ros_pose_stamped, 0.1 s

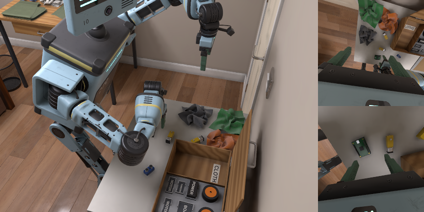R 333 -41 95, 0 0 -100, 100 -6 0, 76. L 522 110 385, 0 0 -100, 0 -100 0, 110. Base. Camera 643 -932 1096, -22 69 -69, 96 29 -2
right_pose: {position: {x: 0.3331, y: -0.0409, z: 0.0954}, orientation: {x: -0.727, y: -0.686, z: 0.002, w: 0.000}}
right_gripper: {position: 0.0760}
left_pose: {position: {x: 0.5222, y: 0.1098, z: 0.3854}, orientation: {x: -1.000, y: 0.000, z: 0.000, w: 0.000}}
left_gripper: {position: 0.1100}
base: {forward: 0.0000, left: 0.0000, turn_left: 0.000}

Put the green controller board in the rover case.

right_pose: {position: {x: 0.3137, y: -0.0249, z: 0.0823}, orientation: {x: -0.690, y: -0.723, z: 0.000, w: 0.004}}
